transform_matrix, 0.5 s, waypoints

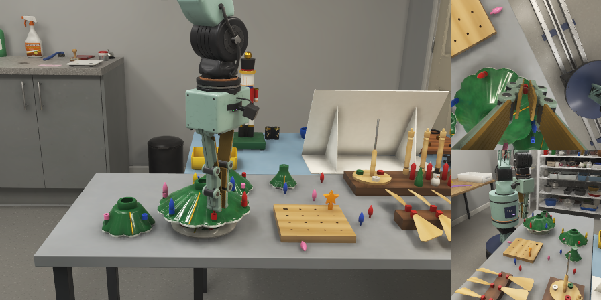R 600 -134 113, 0 0 -100, -100 -2 0, 11. Base. Camera -134 -677 513, 78 55 -30, 58 -81 1
matrix: 0.021 -1.000 -0.005 0.600 -1.000 -0.021 0.001 -0.134 -0.001 0.005 -1.000 0.113; gripper: 0.011
base: 0.000 0.000 0.000

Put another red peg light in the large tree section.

matrix: 0.021 -1.000 0.003 0.600 -1.000 -0.021 -0.004 -0.133 0.004 -0.003 -1.000 0.101; gripper: 0.022
